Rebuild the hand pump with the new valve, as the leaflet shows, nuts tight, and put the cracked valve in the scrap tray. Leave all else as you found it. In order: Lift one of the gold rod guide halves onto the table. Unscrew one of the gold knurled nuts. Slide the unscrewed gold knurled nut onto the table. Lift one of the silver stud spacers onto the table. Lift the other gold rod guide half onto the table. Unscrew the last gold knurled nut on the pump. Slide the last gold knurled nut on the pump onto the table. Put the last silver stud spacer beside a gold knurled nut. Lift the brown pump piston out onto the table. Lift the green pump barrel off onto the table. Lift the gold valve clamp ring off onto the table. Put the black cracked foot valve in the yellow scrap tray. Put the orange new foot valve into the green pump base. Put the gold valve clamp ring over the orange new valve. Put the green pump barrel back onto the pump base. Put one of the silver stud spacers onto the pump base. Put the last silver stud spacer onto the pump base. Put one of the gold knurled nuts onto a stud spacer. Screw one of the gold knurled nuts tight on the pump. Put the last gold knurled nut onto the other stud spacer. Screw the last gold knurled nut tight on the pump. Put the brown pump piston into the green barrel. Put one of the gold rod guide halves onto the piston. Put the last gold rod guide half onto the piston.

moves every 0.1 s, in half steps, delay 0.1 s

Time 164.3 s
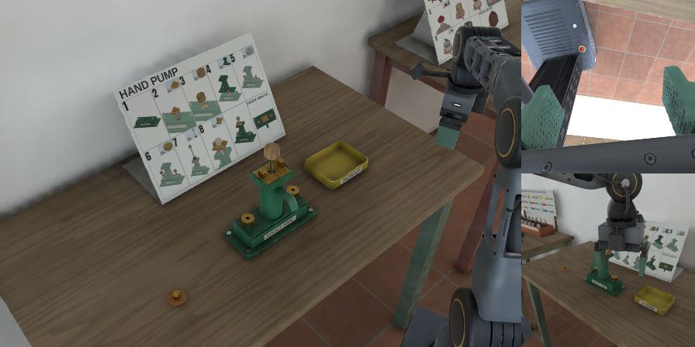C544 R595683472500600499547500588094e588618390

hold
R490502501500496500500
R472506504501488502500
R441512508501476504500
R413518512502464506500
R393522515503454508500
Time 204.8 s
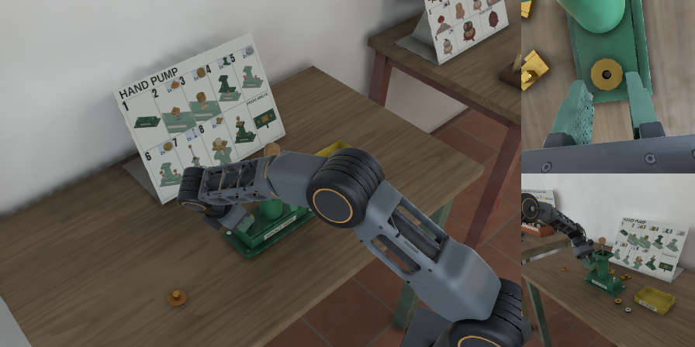C544 R486734457541584536565500424033e529653400

R508518506
R506510504
hold
R500500500
hold
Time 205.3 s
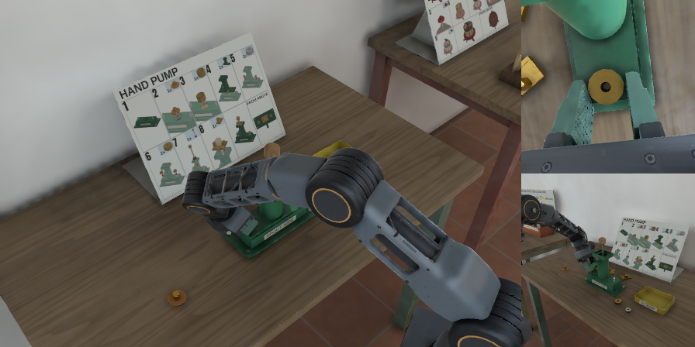C544 R487738458541584536565500424033e529654400

R498500501
R497500503
R499500509
R517500524
R536500536500500500500
R537500525500500500500
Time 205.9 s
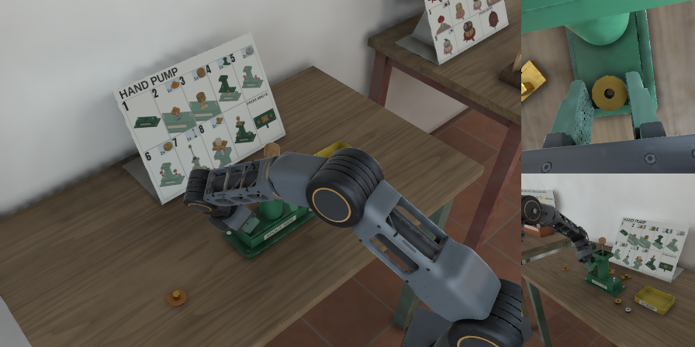C544 R491738461542584535565500424034e530653402

R522500501
R489500474
R463498462
R463500473
R480500498
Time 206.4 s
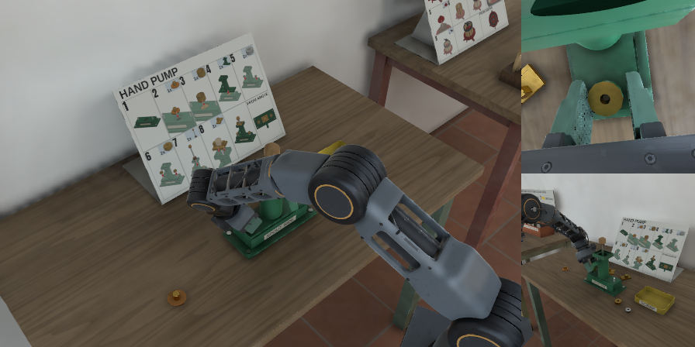C544 R488738458542584535565500424033e529653400

R512500528
R537500538
R537500525
R520500502
R488500472
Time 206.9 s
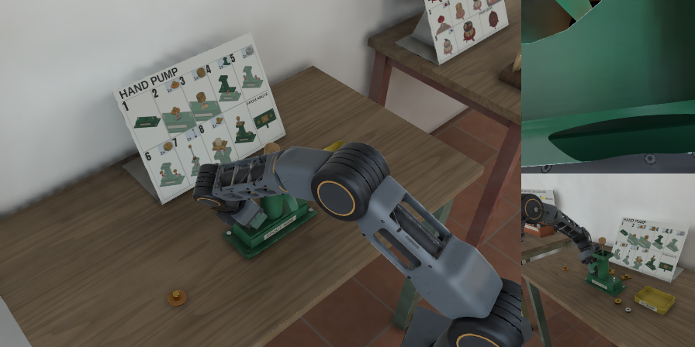C544 R493738462542584535565500424034e531652403

R463498462
R463500475
R481500500
R511500526
R536500536
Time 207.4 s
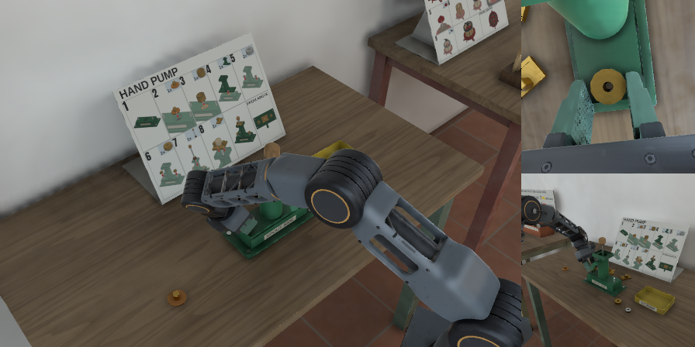C544 R488737459542584535565500424034e529654401

R537500525
R522500501
R488500472
R461498463
R463500475
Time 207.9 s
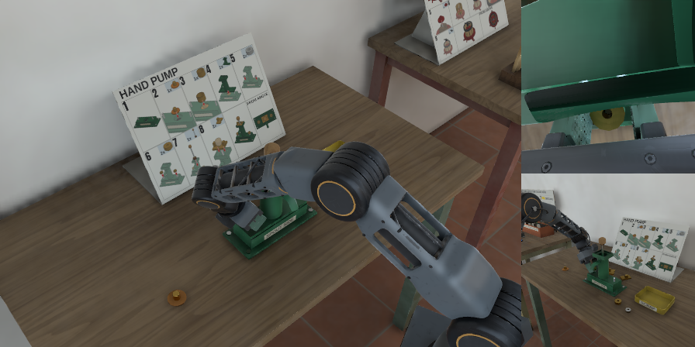C544 R490737459541584535565500424034e529653401

R483500500
R511500526
R536500536
R537500525
R520500502
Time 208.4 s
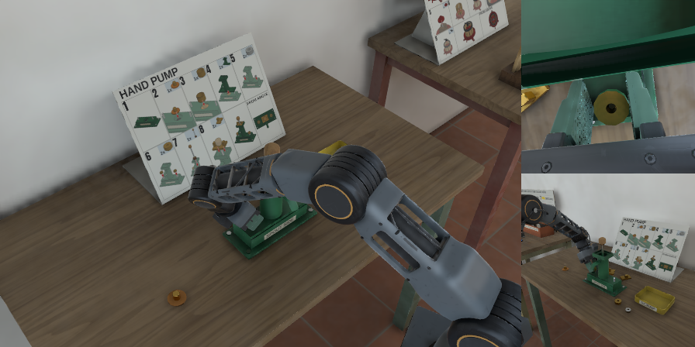C544 R493738463542584535565500424033e531653403

R488500472
R463498462
R465500474
R480500498
R511500526
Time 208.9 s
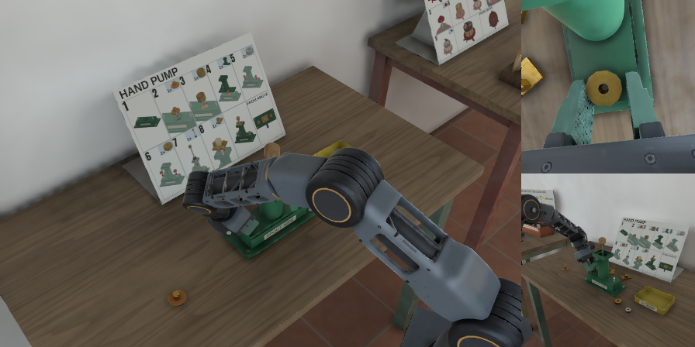C544 R487737458542584535565500424033e528654401

R537500538
R537500525
R520500502
R488500472
R464500464
